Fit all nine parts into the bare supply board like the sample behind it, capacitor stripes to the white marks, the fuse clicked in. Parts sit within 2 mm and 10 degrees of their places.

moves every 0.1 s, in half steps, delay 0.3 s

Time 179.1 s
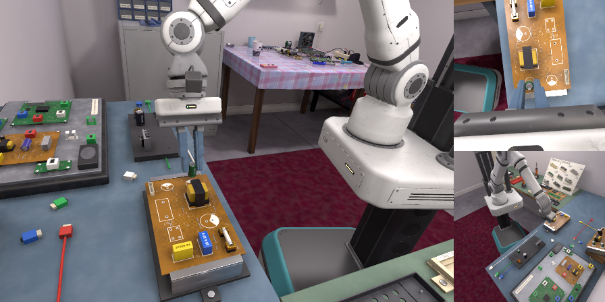C531 R494576350513593467406501466014e555464397

hold
R498504500
R498508500
R498510500
R500510500
R500510500
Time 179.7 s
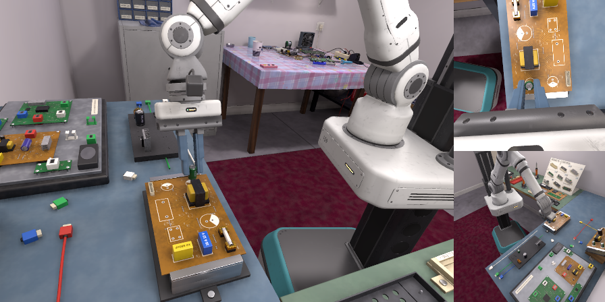C531 R494577350513593467406501465014e554465397

R500510500
R500510500
R500508500
R500508500
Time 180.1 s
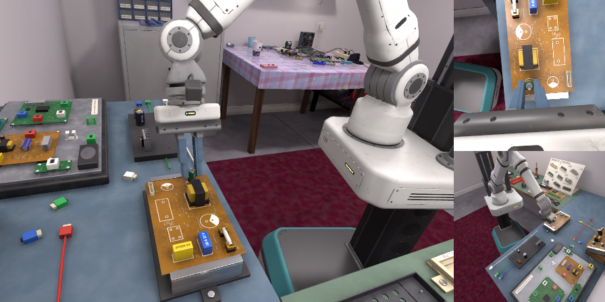C531 R494579350514593467406501465014e553466396

hold
hold
R500502500
hold
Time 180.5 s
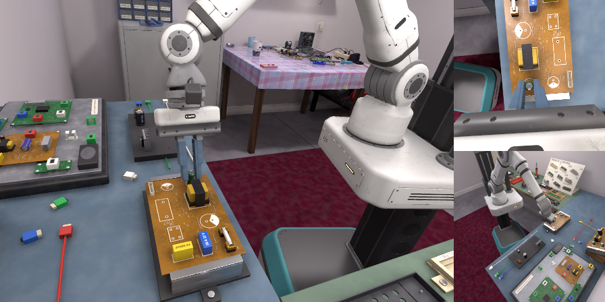C531 R494580350513593467406501465014e553466396

hold
hold
R500502500500500500510
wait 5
R500500500
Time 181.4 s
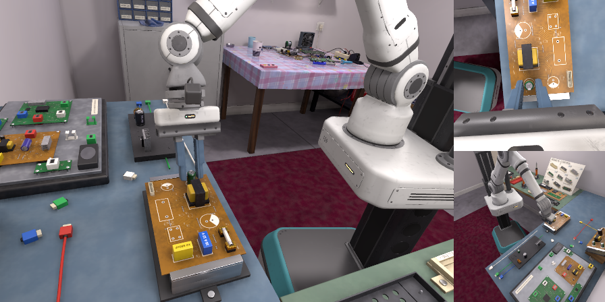C531 R494580350513593467406501465024e553466396

R500496500
R500486502498502500500
R499470508498506500500
R493460522500518502500
R483466541500536502500
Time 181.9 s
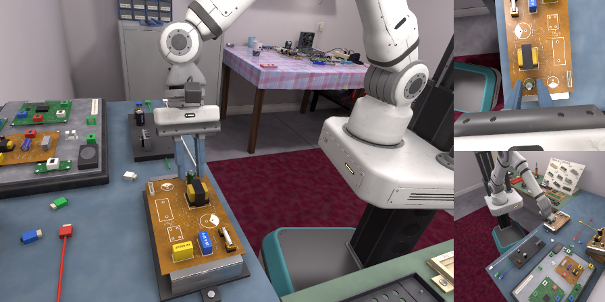C531 R494578350513593466406501465024e553466397

R474480566500556500500
R462492594500578498500
R455500609500594500503
R450502617500600500500
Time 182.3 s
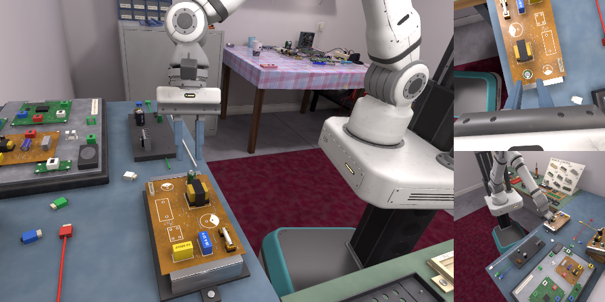C531 R491572356506593464401500483024e557462400

R450502619500602500500
R450502619502604500500
R452502617502602500500
R453502611500596500500
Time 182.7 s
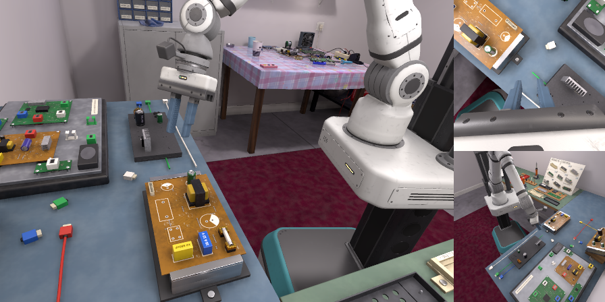C531 R481571379483593468413501549027e561457410

R455506607500590500500
R455510603502588500500
R455516599502586502500
R463524584502574502500
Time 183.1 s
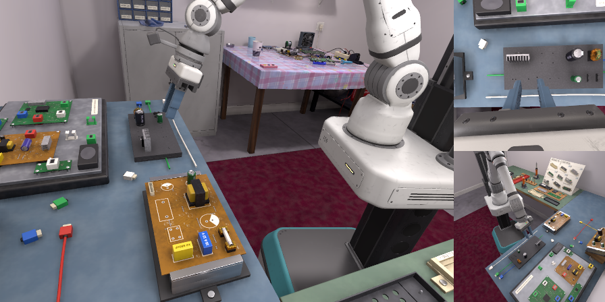C531 R472571403467593487467501594027e562456416

R472530562502556500500
R484526535502532500500
R493516516500514500500
R500506506
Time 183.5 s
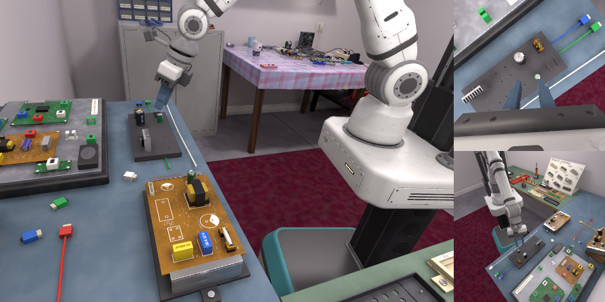C531 R463574422465593508524501597027e557460419

hold
hold
hold
R500506498
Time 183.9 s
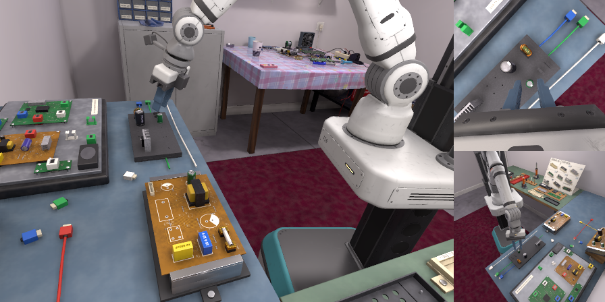C531 R462577426466593511534501594027e553462420

R500510498
R500520500
R500528500502498500500
R498534500
R500532500
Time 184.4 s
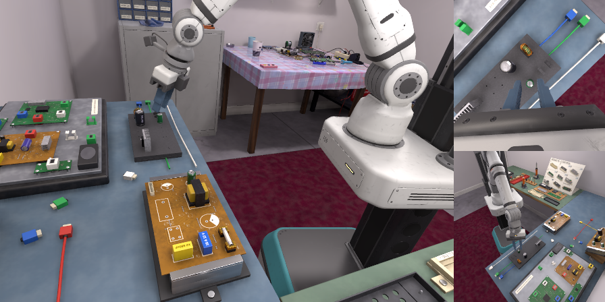C531 R462578425466593511533501594027e553463420

R500524500
R500514500500500500473
hold
hold
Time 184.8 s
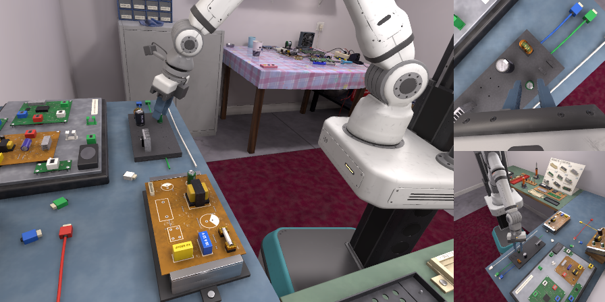C531 R462584426466593512533500595027e549465420

hold
hold
hold
hold
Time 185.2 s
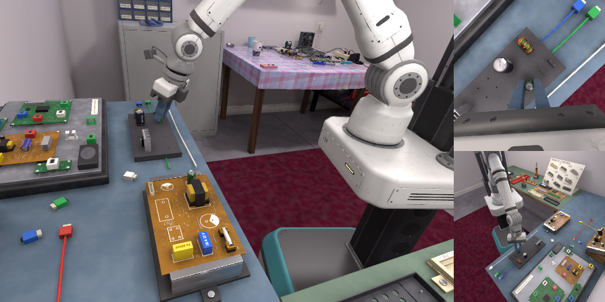C531 R462585426466593512533500595015e548466420

R500496500
R502488500
R502468494500496500500
R505450482500490500500
R513442455500476500500
R521446425500458500500
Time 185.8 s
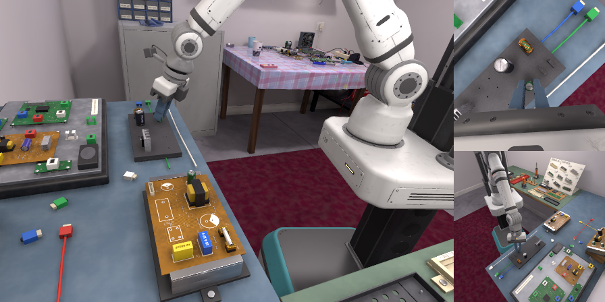C531 R462584426466593512533500595014e549466420

R529464392500440500500
R535484368500426498500
R537496354500418498500
R540502348498414500500
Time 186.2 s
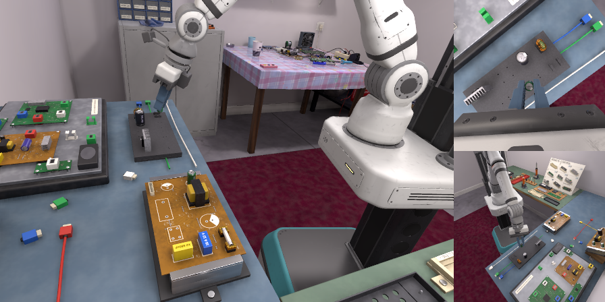C531 R464573417464593506516500599014e557459418

R540504346498414500500
R540504348498414500500
R538510352498416500500
R535518364498422500500
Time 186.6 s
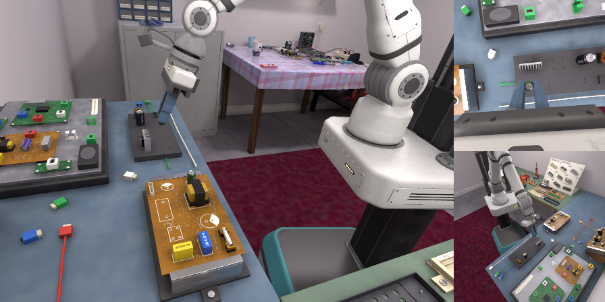C531 R472570387467593486460500592014e562457410

R527526392500438500500
R521532421500456498500
R513526457498476498500
R505516482498488500500
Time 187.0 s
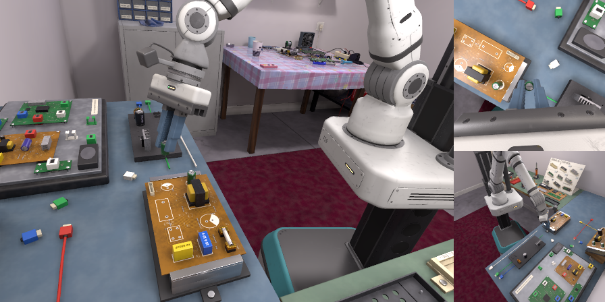C531 R480572357481593469415500553014e560460400

R500508496
hold
hold
hold
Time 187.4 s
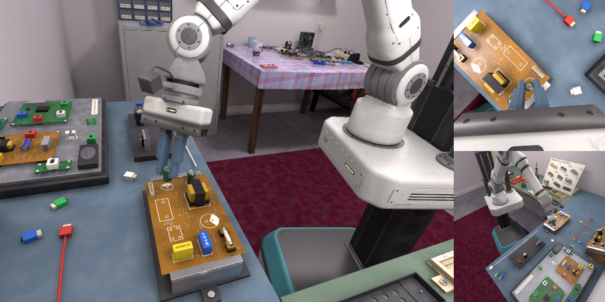C531 R483576346489593466406501533014e556464395

hold
R500506500500502500500
R500510500
R502512500
R502510500
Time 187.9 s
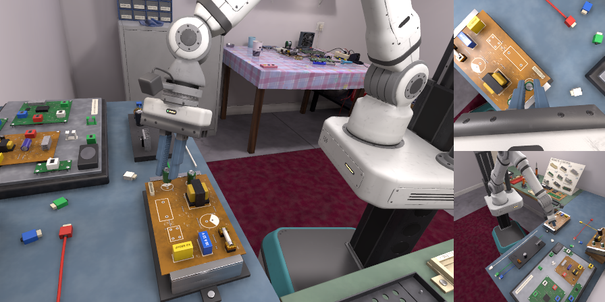C531 R483577346488593466406500533014e556464395

R500510500
R500510500
R500510502
R500510502
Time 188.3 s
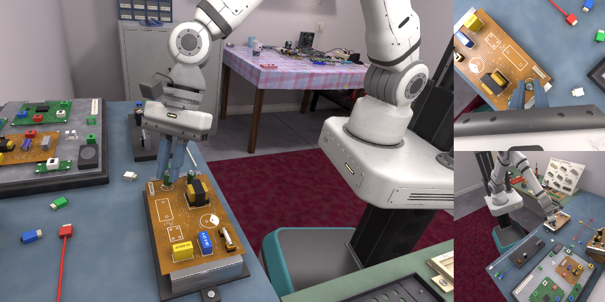C531 R483578346488593466406501534014e556465395

hold
hold
R500504500500500500510
R500504500500500500507
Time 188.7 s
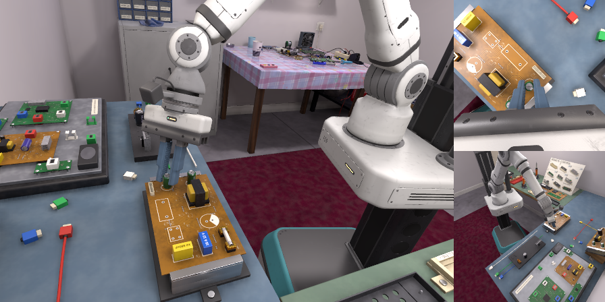C531 R483580346488593465406501534014e555465395

hold
hold
R500500500
R500494500
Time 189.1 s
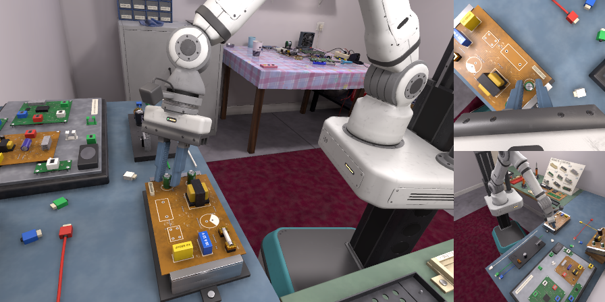C531 R483580346488593465406501534021e555466394

R500486500
R502472502
R500460504500502500500
R493460518500506500500
R486472535500510500500
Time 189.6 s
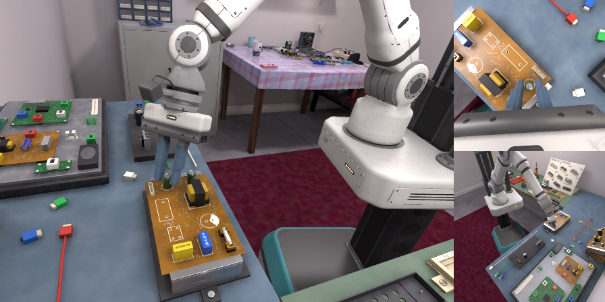C531 R483579346488593465406501534021e555465395

R472488562500518500500
R460496588500526500503
R453502609500532500500
R448502619500534500500
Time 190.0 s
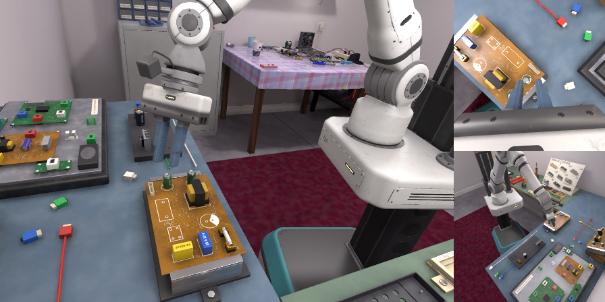C531 R481571349487593466407500537021e558462398

R446502623500536500500
R446504625500536500500
R446504625500536502500
R446502625500536502500
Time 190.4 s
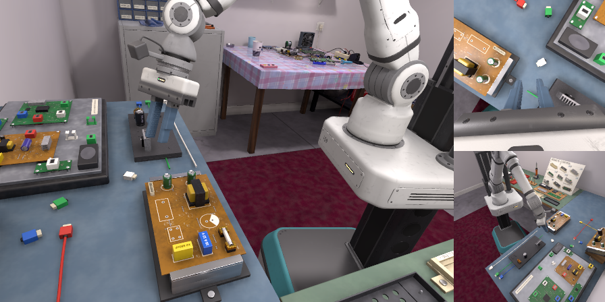C531 R472570371480593469417501556024e557461407

R446500623502536500500
R446504623502536500500
R448510619500536500500
R453518611500534500500
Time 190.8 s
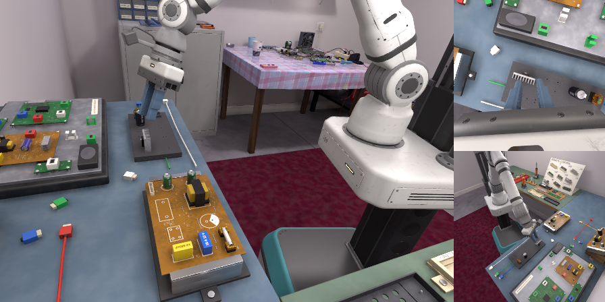C531 R459570400471593476438501578024e551464419

R460526588502526500500
R472532560502518502500
R486524533500510502500
R495514514
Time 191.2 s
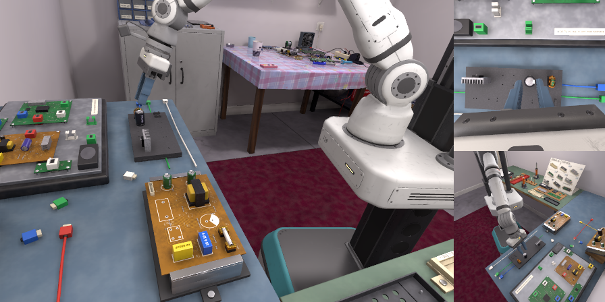C531 R448573424467593484459501591024e545469428

R498506504502502500500
hold
R500502500500500500500
hold
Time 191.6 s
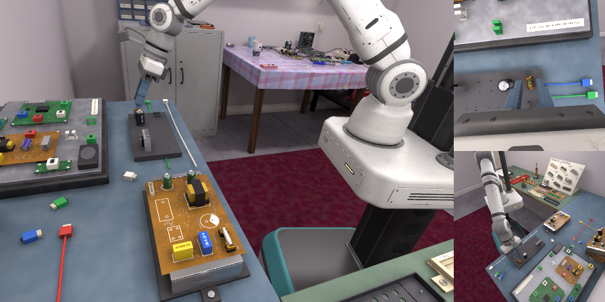C531 R445577431465593486465501594024e543472430

hold
R500504498
R500510498
R500520500
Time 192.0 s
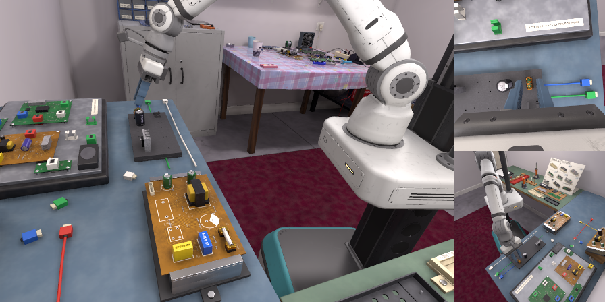C531 R445577431466593486465501594024e543472430

R500528500
R500532500
R500532500
R500524500
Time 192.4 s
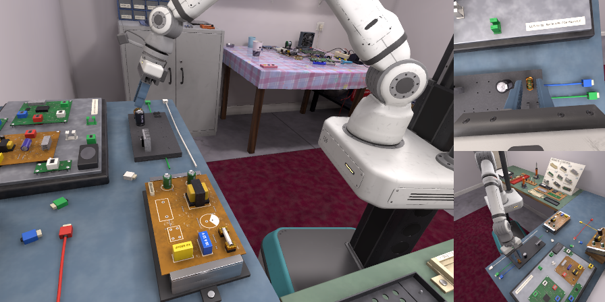C531 R445579431465593486465501594024e542473430

R502514500500500500476
hold
hold
hold
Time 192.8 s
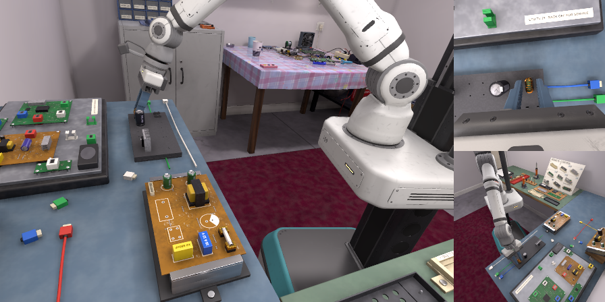C531 R445585431466593486465501594024e540475430

hold
hold
R500500500
R500496500
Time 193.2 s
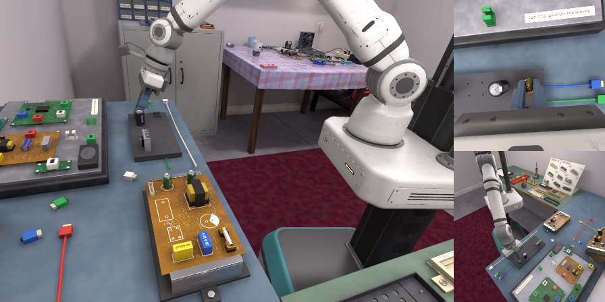C531 R445585431466593486465501594012e540475430

R500488498
R502468494500498500500
R507448484500494500500
R517438461500484500500
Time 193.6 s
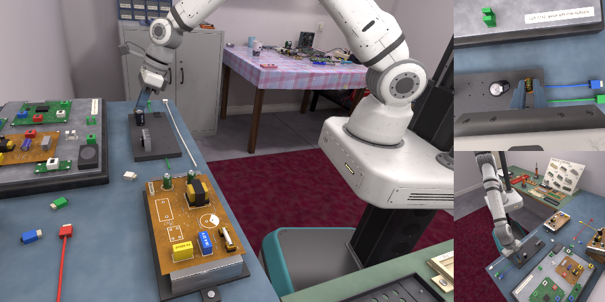C531 R445584431466593487465501594012e540475430

R528442434500474500500
R540460404500462500500
R548480385500454500500
R552494371500448500500
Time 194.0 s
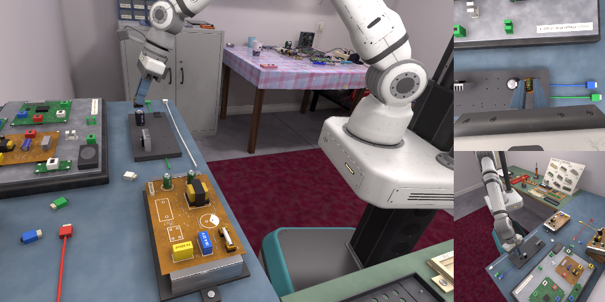C531 R447573425467593484458500591012e544470428

R555500367500446500500
R555502367498446500500
R555502367498446498500
R555502367500446498500
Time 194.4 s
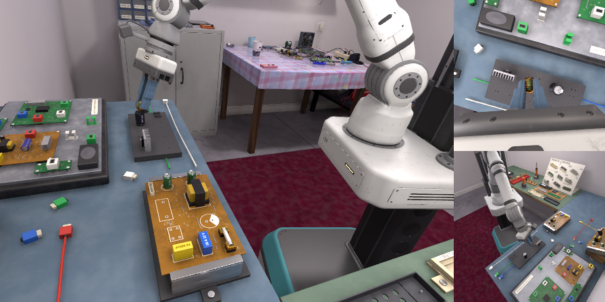C531 R458569400473593474430500571012e551464420

R555502365500446500500
R555502367498446500500
R555502367498448500500
R553502367498448500500
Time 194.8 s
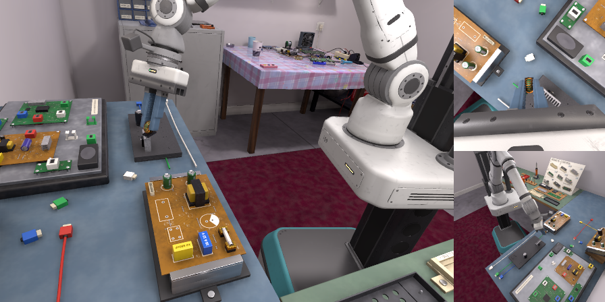C531 R469569372486593466408500538012e553463410

R553504367500446500500
R550514373500448500500
R548522383498454498500
R538530406498464498500
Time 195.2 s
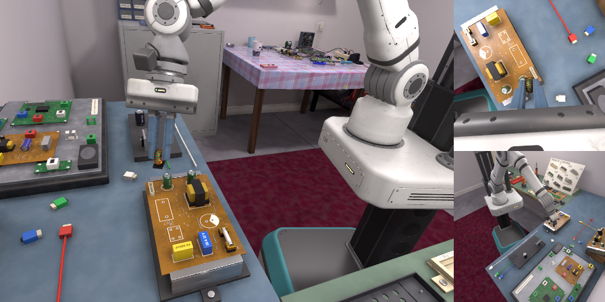C531 R481569344500593463400500500012e554465398

R526532434498472500500
R516526465498484500500
R507516486500494500500
hold
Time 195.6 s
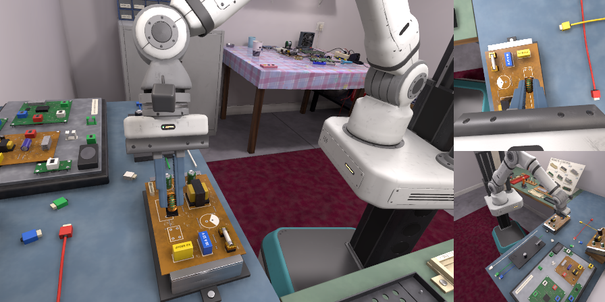C531 R490574322512593465405501469012e552472385

R500502498
hold
hold
R500502502
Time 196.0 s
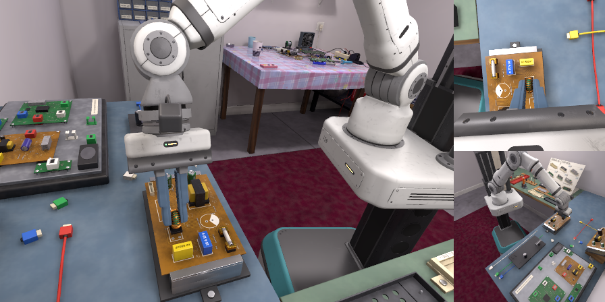C531 R491576318514593465406501465012e551475381

R500506502
R500510500
R500512500
R500510500
R502510500
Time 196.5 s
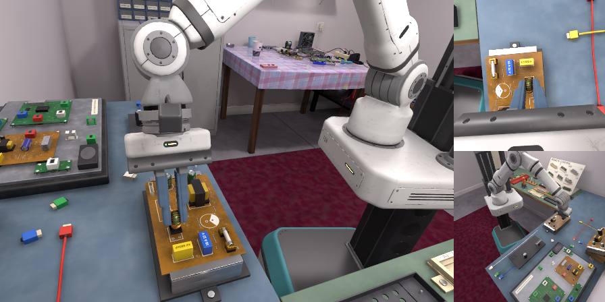C531 R491577318514593465406501465012e551475381

R502510500
R500510500
R500508500
R500506500
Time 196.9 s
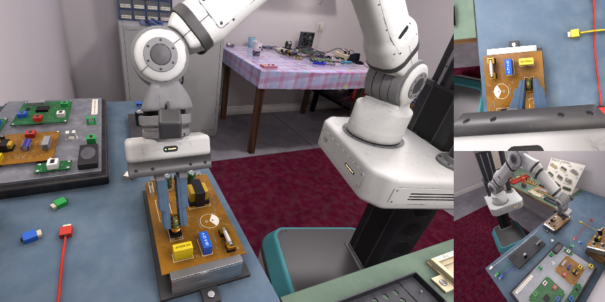C531 R491578318514593465406501465012e550476381

hold
hold
R500504500500500500510
R500504500500500500509
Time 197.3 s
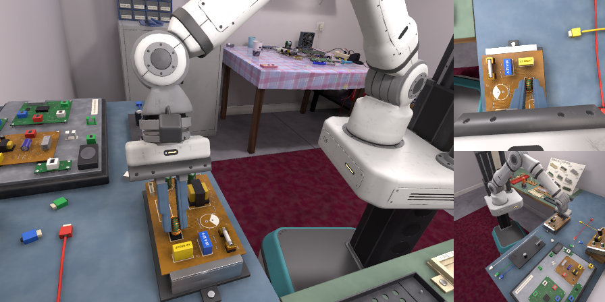C531 R491579318514593465406501465012e550476381

hold
hold
R500498500
R500494500
R500480502500502500500
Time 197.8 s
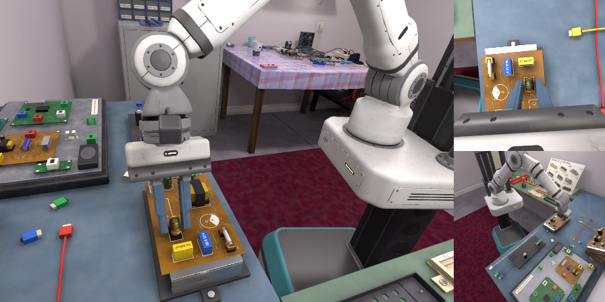C531 R491580318514593465406501465021e550476381

R500460506500506500500
R495450516500520502500
R488454529500538502500
R483468547500558500500
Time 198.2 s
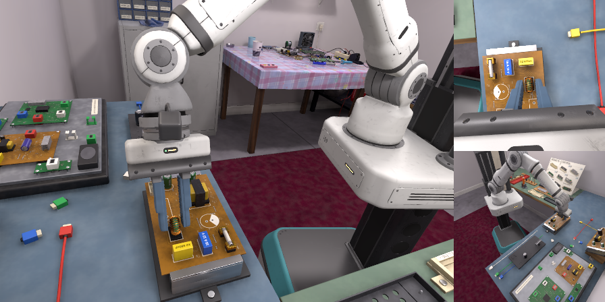C531 R491578318514593465406501465021e551475381

R476484561500576500500
R471496570500588500503
R469500572500592500500
R469502574500592500500
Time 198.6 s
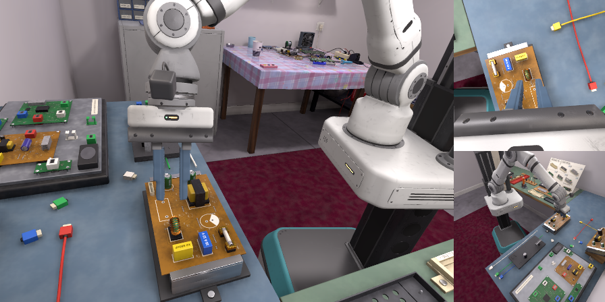C531 R489568324504593463400500491021e556467387

R469502572500592500500
R471502572500592500500
R471502570500590500500
R472502568500588500500
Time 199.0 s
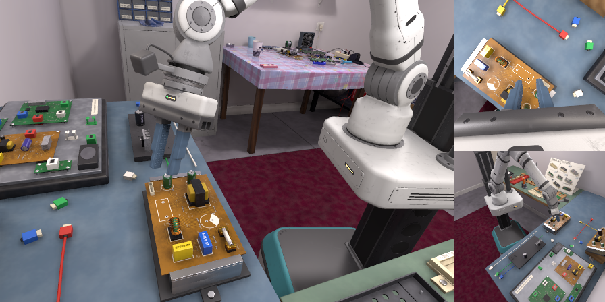C531 R483568339480593468415500553024e562461393

R470502568500590500500
R469502570500592500500
R469502574500594500500
R469502576500596500500
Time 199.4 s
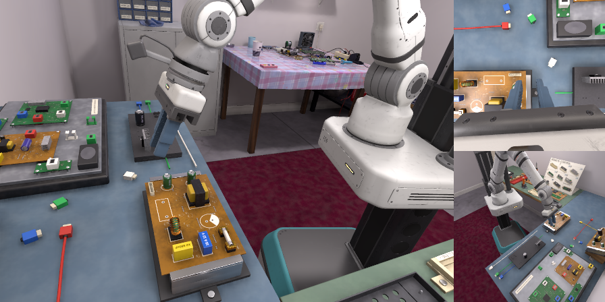C531 R477568354466593487465500594024e564459396

R469502576500598500500
R469506574500596500500
R471516572500592500500
R474528566500584500500
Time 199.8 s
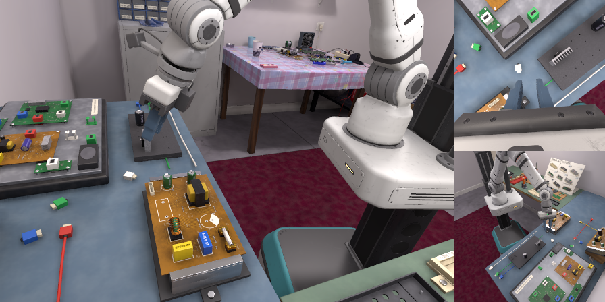C531 R470568370465593511531500595024e560461396

R479536551500566500500
R486538535500546500500
R493528520500526500500
R497516508500510500500
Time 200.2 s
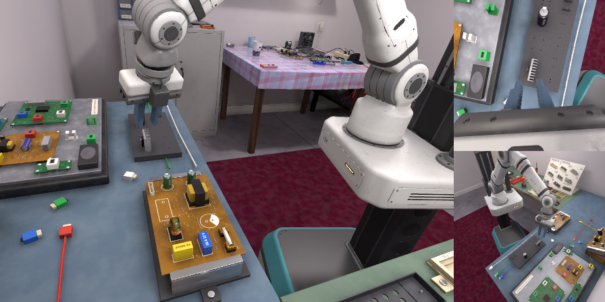C531 R464570385480593530583500555024e550469396

hold
hold
R500502500
R500504500
